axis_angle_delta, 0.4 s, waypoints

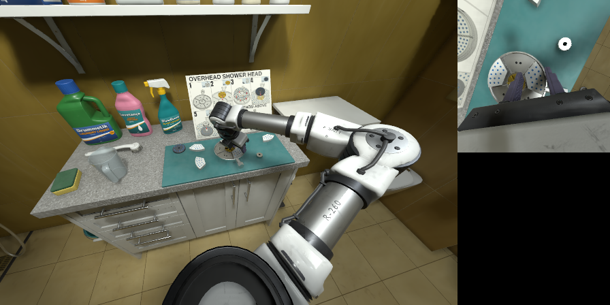R 740 -51 58, 33 -29 -90, -67 -74 -1, 44. Camera 252 -1 501, 72 -1 -70, -1 -100 0

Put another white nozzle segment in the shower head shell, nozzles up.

position: 9.7 -12.9 0.3; rotation: -0.06 -0.06 -1.00 13.1; gripper: 5.8
